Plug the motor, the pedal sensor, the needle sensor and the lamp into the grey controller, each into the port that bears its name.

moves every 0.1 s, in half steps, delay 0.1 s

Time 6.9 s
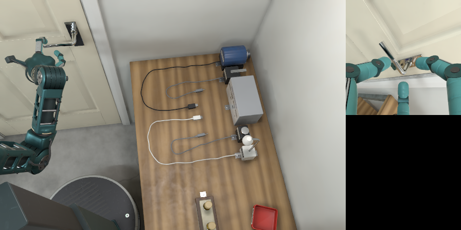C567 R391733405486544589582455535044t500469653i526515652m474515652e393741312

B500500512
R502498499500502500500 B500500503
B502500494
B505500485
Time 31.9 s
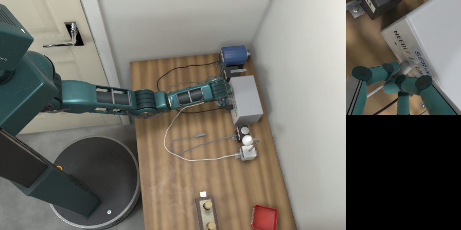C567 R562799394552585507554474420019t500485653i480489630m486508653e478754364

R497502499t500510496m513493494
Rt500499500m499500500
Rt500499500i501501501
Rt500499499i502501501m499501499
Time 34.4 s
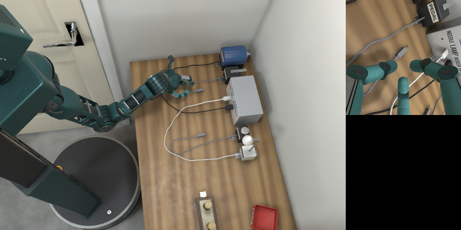C567 R520797405570569516553464423024t500480652i518510652m483510652e437786362

R514502504
R527506506
R541510510
R546518513
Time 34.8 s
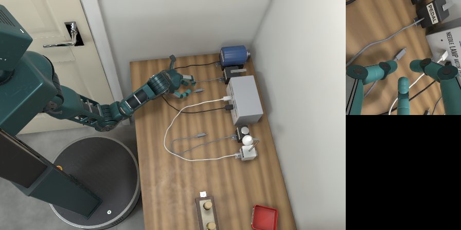C567 R523798406570570516553464423024t500480652i518510652m483510652e440784363

R543528512
R534538508
R520540504
R511536503
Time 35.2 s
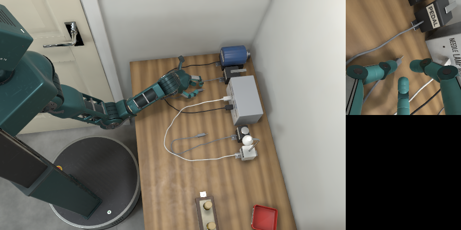C567 R532804408570570516553464423024t500480652i518510652m483510652e443783364

R504528501
R501520502t500502500i498499500m502499500
R500514500t500504500i496498500m504498500
R500510500t500504500m504498500
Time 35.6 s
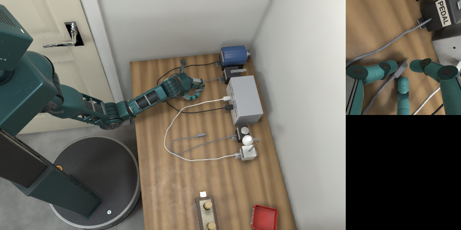C567 R533810409570570516553464423021t500481652i517510652m484509652e442783364

R500506500t500504500i496498500m504497500
R498506501i498499500m502499500
R500506500t500508496i488493493m512493493
R499508498t500518490i477487484m524486483
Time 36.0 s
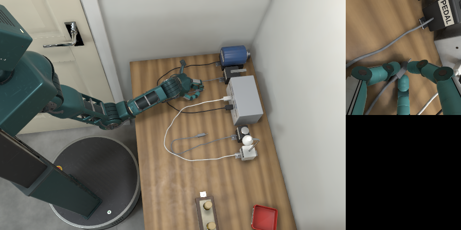C567 R533810409570569516553464423013t500486652i513507652m487508653e442783364

Rt500524484i472484476m531482474
Rt500523485i481489484
Ri484491487
Ri485492489
R500504500
R500494500
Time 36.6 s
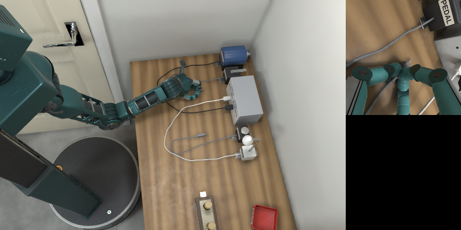C567 R533811409570569516553464423001t500487651i501501644m489507651e442783364

R499480498
R501456497t500521487i489493492m527483478
R503436495t500516491i495497497m521486485
R507422483m521486485
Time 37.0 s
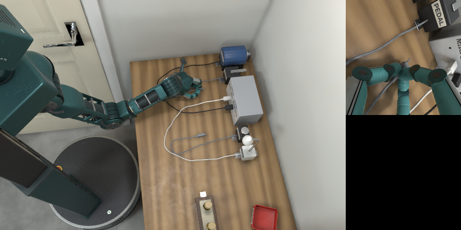C567 R533803408570570516553464423001t500487651i500500644m489507651e444782364

R514418464502500499500m521486484
R523440434509504495500t500517490i494496496m523485483
R531468411516510491500t500520488i491494494m525483480
R533492397520512490500t500522485i488493491m528482476
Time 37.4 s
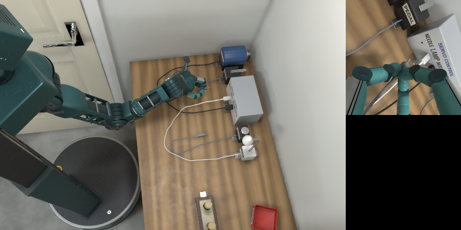C567 R537791396573566518550467420001t500487651i500500644m489507651e449781360

R535500399520510490500t500517490i494496497m522484483
R533512410518508490500t499516490i496497497m521485484
R531520423514508491500m521485484
R523530440m521484484
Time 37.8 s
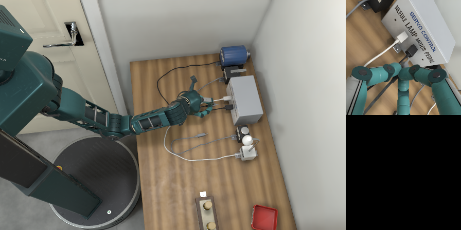C567 R544792378578559521543475413001t500487651i501500644m489507651e447782351

R520534456i496497498m520484484
R514534472m520484484
R509528482500502500500t499517490i496497498m520484484
R506516492t499517490i496497498m520484484
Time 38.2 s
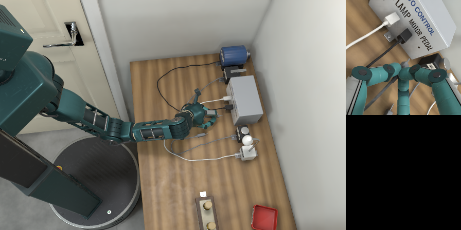C567 R547799371579558521542475412001t500487651i501500644m488507651e447782348

R501506497t499517490i496497498m520483484
Rt499517491m520483484
Rt499517491m520483484
R503500501t499517490i497497499m520483484
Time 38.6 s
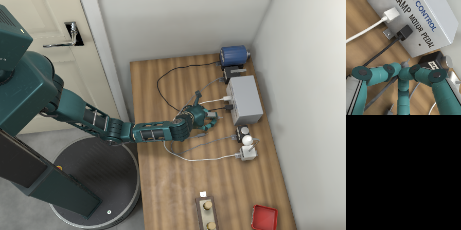C567 R548799370579558521541475412001t500487651i501500645m489507651e447782348

R518500503t499517490m520483484
R533498504501500504500t499517490m520483484
R544498505500502506500t499517490i497498499m520483484
R544498507t499517489m520482483
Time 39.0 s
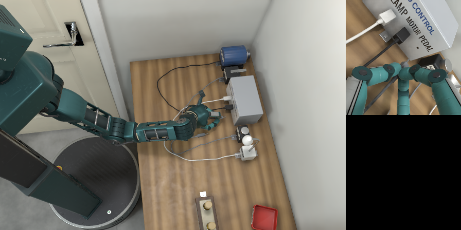C567 R553799371577560521541477412001t500487651i501501645m489507651e453779348

R535500506t499517489m520482483
R526500502t499517489m520482483
R520498502t499517489i497498498m520482483
R515498502501500502500t499517490m520482483
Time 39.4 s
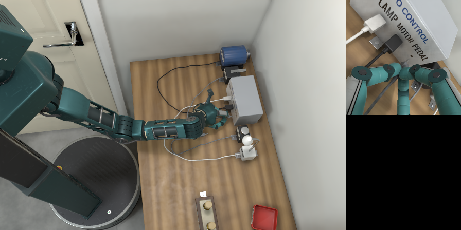C567 R559799372577560520541477412001t500487651i501501645m489507651e458775348

R513500502t499517490i497498499m520482483
R511500501t499517490i498498499m520482483
Rt499518490i498498499m520482483
R503498501t499518490i498498499m520482483
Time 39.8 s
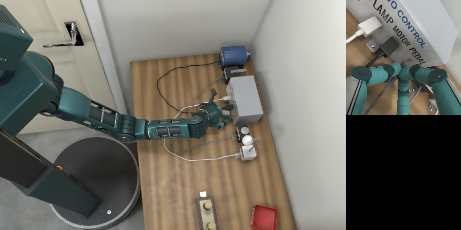C567 R561799372577561520541477412002t500487651i501501645m489507651e460774348

Rt499518490i498498499m520482483
Rt499518490m520481483
R503500501t499521486i494495496m524479478
R507500502t499524484i491494494m527478475
R511500503t499525483i490493493m528477473
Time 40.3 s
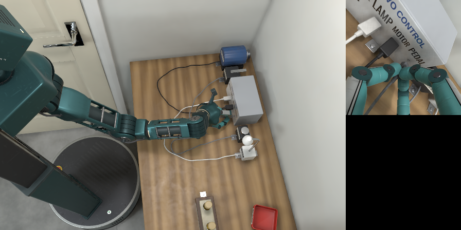C567 R561799372577561520541477412001t500487651i501501645m489507651e460774349

R513502502t499525483i490493493m528477473
R516504503t499525483i490493493m528477473
R516506503t499525483i491494493m528477473
R518504503t499525483i491494494m528477473
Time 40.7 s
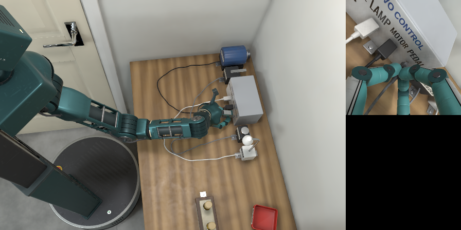C567 R563800373576561520541477412001t500488650i501500645m489506651e462772349

R522504504t499524484i491494494m528477473
R525504505t499523485i491494495m528477473
R522504504t499524485i491494495m528477473
Rt500522486i484491487m529483476
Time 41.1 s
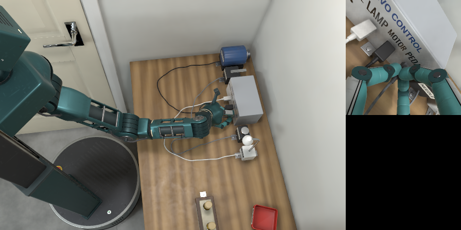C567 R564800373576561520542478412001t500488650i501500644m489506651e463771349

hold
R516504503
R513504502
R503504501
R494504500
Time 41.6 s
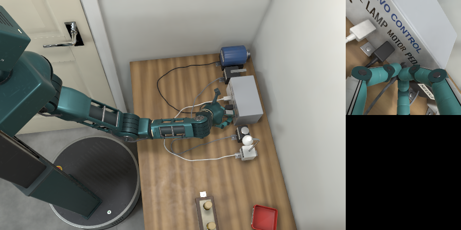C567 R564800373576561520542477412001t500487650i500500644m489506651e463771349

R492504500
hold
R494502502500500500500
hold
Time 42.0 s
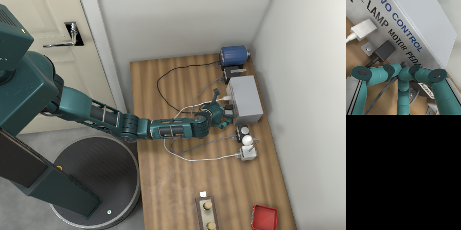C567 R564800373577561520541477412001t500487650i500500644m489506651e462772349

Rt500517490i488493490m523487483
R496502501t500506497i496498497m509495495
R498502501t500499500i501500500m499500500
Rt500499500i501501500
Ri502501500m499500499
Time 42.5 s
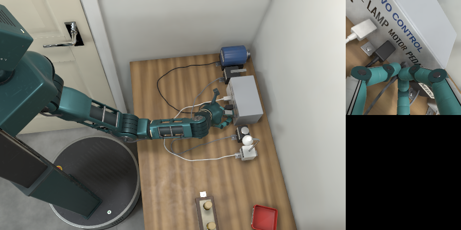C567 R564800373577561520541477412003t500486651i501500644m487507652e462772349

Rm500500499
hold
R498500501
R489492499t500500499m501499500
R478480496t500498499i501501500m500500499
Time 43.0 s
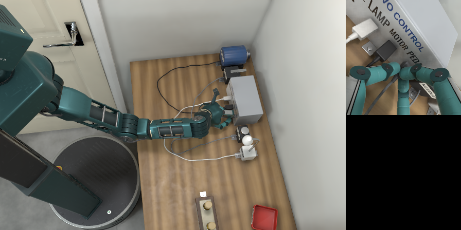C567 R563800373577561520541477412006t500485651i502501644m486508651e461773349

R462466491m500500499
R447460485t500499500
R428464472t500499501i508504504m498501501
R414474460497498499500t500498502i510506506m497502502
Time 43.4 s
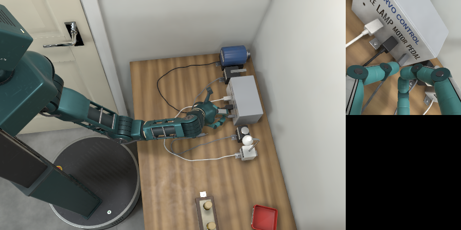C567 R553792370577561520541477412009t500483650i505503645m486508651e454778347

R403486453488494495500t500497502i511506507
R402494449481488493500i507504504m498501501
R408502453477486493500i505503502
R420510460479486492500
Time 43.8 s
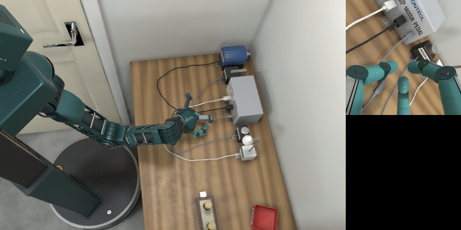C567 R533790360578559519546466418021t500481652i516509652m483510652e441785345

R435520466486492494500
R447526472
R462528480
R475526487
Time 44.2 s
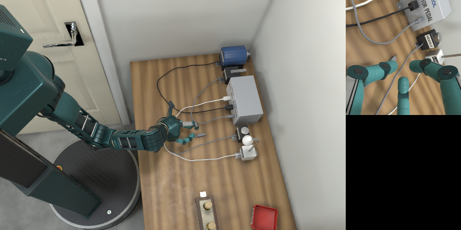C567 R522795354579558518547459422023t500480652i517510652m483510652e430788345

R487516493
hold
hold
R516502503499500504500
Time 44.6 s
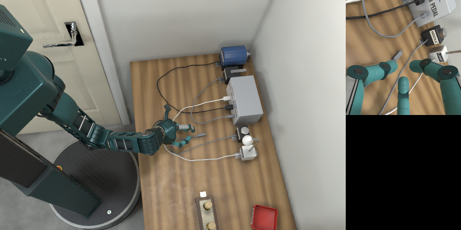C567 R521797353579558518547459422023t500480652i517510652m483510652e428789345

R529506506497498509500
R542512508497498516500
R547518510497498518500
R543526510497498516500
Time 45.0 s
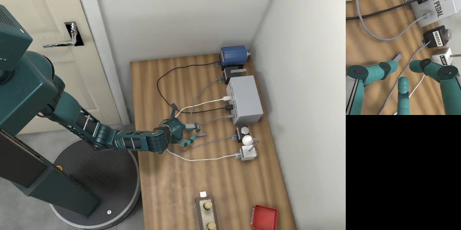C567 R528800354573566517552462423023t500480652i517510652m483510652e438786344

R534534508497498511500
R522538504
R511538503
R503530501
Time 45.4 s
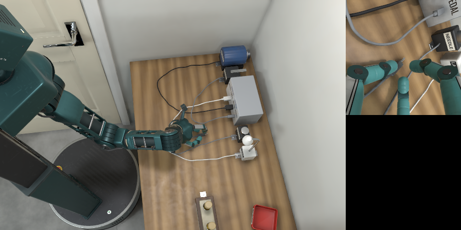C567 R533807356570570517554464424023t500480652i517510652m483510652e442784344

R501522502t500503500i499499500m502499500
R500514500t500505500i497498500m504498500
R500510500t500505500
Rt500504500i497498500m504498500
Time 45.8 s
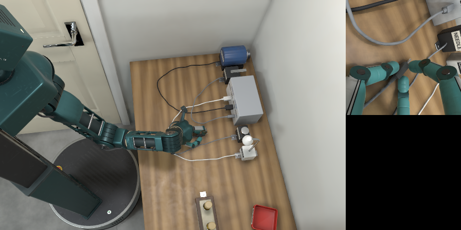C567 R533810356570569517554464424016t500485652i515509652m486508652e441785345

R500506500t500499500i496498500m501500500
R500508500
Rt500509496i490494494m512493493
R500508500t500519490i479488485m524486484
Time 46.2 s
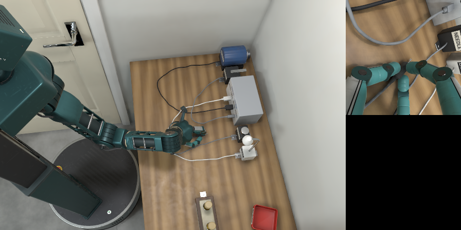C567 R533811356570569517554464424010t500487651i510506651m487507652e441785345

Rt500526484i473484476m532482474
Ri481489484m531482475
Ri484491487
Ri485491488
R500496500i485491489
R500484500
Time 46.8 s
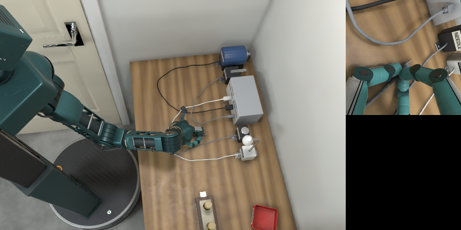C567 R533811356570569517554464424001t500488651i501501644m489507651e441785345

R501462502
R502444506t500520488i492495494m525485482
R502426514t500518490i495497497m522486485
R502420527m522486485
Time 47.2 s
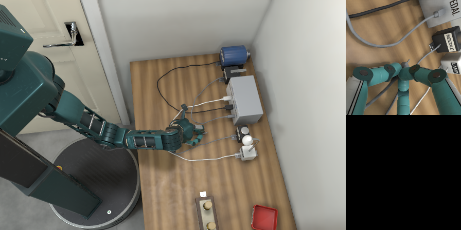C567 R533802356570570517554464424001t500488651i501500645m488507651e444783344

R505436555494502495500m522485484
R505460584491506490500m522485484
R504482601489508487500m522485484
R504494606489508487500m522485484
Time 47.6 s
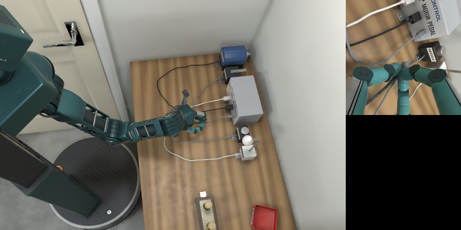C567 R534791369573567512551459424001t500487651i501500645m488507652e446783352

R505502603488506487500i495497497m522484484
R508504598489506487500m522484484
R508514586492504488500t499521487i493495494m524482480
R506522573493504492500t499524485i490493492m527481477
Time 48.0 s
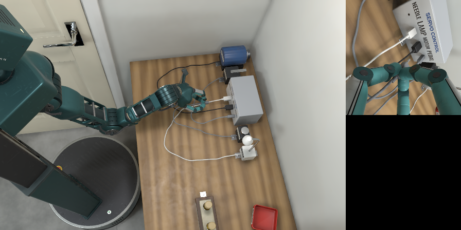C567 R536791389580561503542448426001t500487652i501500645m488507652e444783361

R505530557496502495500t499526483i487492490m530479474
R507532542t499526483i487492490m529479474
R506532527t499526483i488492490m529479474
R505524517t499521488i494495496m523482481
